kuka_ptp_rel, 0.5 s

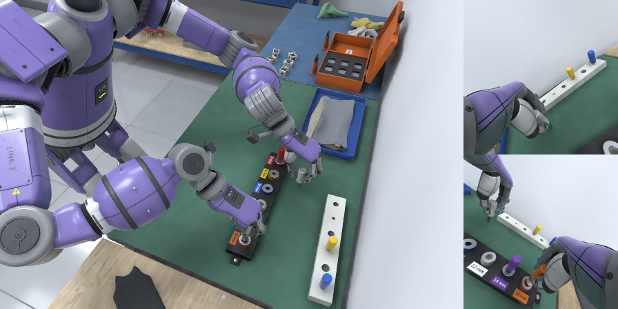R joints 72 48 -61 116 27 -76 61, 526 -158 87, 7 0 -100, 100 0 7, 12, tips 15 34 124, 24 60 125, 6 61 124, -10 43 55. L joints 83 22 -67 92 24 -78 62, 602 34 94, 8 0 -100, -100 0 -8, 12, tips 15 -35 124, 24 -60 125, 6 -62 125, -10 -43 56. Torso joints 437. Base. Camera 648 -516 731, -27 63 -73, 92 40 0

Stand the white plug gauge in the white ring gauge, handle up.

R: GRIP(0.0)
L: PTP_REL {A1 -2.49, A2 2.29, A3 -0.19, A4 8.11, A5 -1.83, A6 -4.29, A7 3.04}
L: GRIP(0.0)
